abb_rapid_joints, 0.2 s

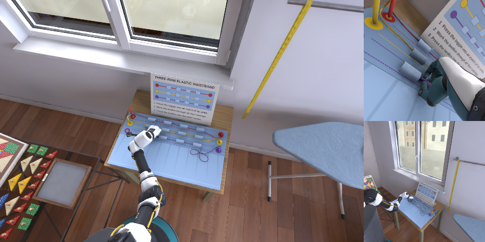R joints 21 23 64 -7 -60 47, 505 -504 -3, -5 -4 -100, 66 -75 0, 0, tips 18 36 105, 19 56 107, 6 43 70, -9 40 62, -21 40 56. Torso joints 359. Base. Camera -13 -364 1118, 40 -27 -88, -58 -81 -1
MoveAbsJ [20.9,22.7,63.8,-7.5,-59.7,47.0], vmax, fine, tool0;
g_MoveTo 0.0;
Set_thumb [18.0,35.5,104.9];
Set_index [19.1,55.7,107.0];
Set_middle [6.5,43.2,70.4];
Set_ring [-9.5,40.0,62.3];
Set_little [-20.8,40.0,56.0];
Set_torso [359.2];
Set_base [0.0,0.0,0.0];

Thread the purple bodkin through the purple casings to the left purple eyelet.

MoveAbsJ [21.0,22.9,63.9,-7.3,-59.7,46.9], vmax, fine, tool0;
g_MoveTo 1.8;
Set_thumb [18.0,32.5,106.0];
Set_index [19.0,57.7,107.0];
Set_middle [6.4,43.2,72.3];
Set_ring [-9.5,40.0,64.2];
Set_little [-20.9,39.4,57.9];
